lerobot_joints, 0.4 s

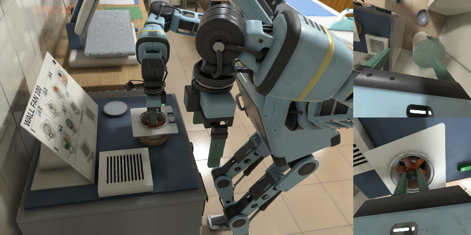R joints 127 16 -104 103 -81 77 87, 443 -22 944, 0 0 -100, -6 -100 0, 25. L joints 20 129 26 94 131 -103 19, 391 425 1250, 0 0 -100, 0 100 0, 110. Torso joints 421. Base. Camera 532 822 1630, -16 -76 -62, -98 17 4
{"right_j1.pos": 126.9, "right_j2.pos": 16.4, "right_j3.pos": -103.8, "right_j4.pos": 102.5, "right_j5.pos": -80.9, "right_j6.pos": 77.3, "right_j7.pos": 87.3, "right_grip.pos": 23, "left_j1.pos": 20.4, "left_j2.pos": 129.0, "left_j3.pos": 25.9, "left_j4.pos": 93.7, "left_j5.pos": 131.2, "left_j6.pos": -102.7, "left_j7.pos": 19.4, "left_grip.pos": 100, "t1.pos": 420.8, "forward.pos": 0.0, "left.pos": 0.0, "turn_left.pos": 0.0}

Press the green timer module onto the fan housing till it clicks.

{"right_j1.pos": 127.0, "right_j2.pos": 16.5, "right_j3.pos": -103.7, "right_j4.pos": 102.6, "right_j5.pos": -80.8, "right_j6.pos": 77.4, "right_j7.pos": 86.8, "right_grip.pos": 36, "left_j1.pos": 20.4, "left_j2.pos": 129.0, "left_j3.pos": 25.9, "left_j4.pos": 93.7, "left_j5.pos": 131.2, "left_j6.pos": -102.7, "left_j7.pos": 19.4, "left_grip.pos": 100, "t1.pos": 420.8, "forward.pos": 0.0, "left.pos": 0.0, "turn_left.pos": 0.0}
